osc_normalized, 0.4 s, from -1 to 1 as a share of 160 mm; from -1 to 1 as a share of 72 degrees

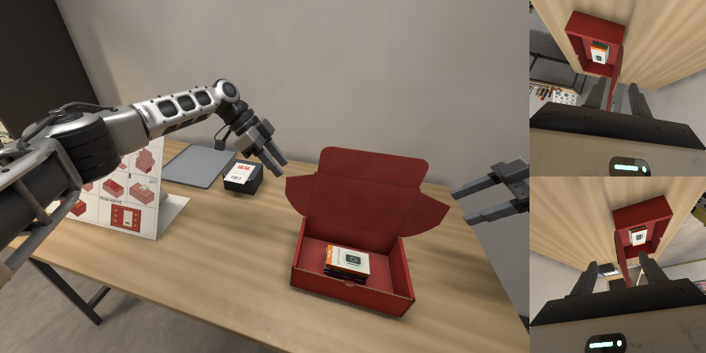R 571 -294 213, 3 65 -76, -100 6 2, 71. L 587 107 233, -4 -67 -74, 100 -4 -2, 40. Base. Camera 124 23 544, 78 21 -59, 26 -97 0

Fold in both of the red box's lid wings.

[-0.002, -0.005, -0.004, 0.001, -0.004, 0.005, -0.12, 0.000, 0.000, 0.000, 0.000, 0.000, 0.000, 0.27, 0.000, 0.000, 0.000]
